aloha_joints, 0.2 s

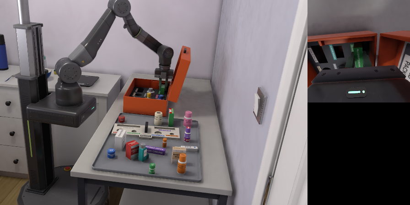R joints -39 47 77 0 55 -57, 530 300 897, 0 0 -100, 99 10 0, 23. Torso joints 457. Camera 800 -1412 1511, -17 91 -38, 98 21 6
[-0.684, 0.825, 1.347, 0.001, 0.965, -0.989, 0.20, 0.457]

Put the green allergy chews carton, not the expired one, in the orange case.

[-0.684, 0.826, 1.344, 0.001, 0.967, -0.996, 0.34, 0.457]
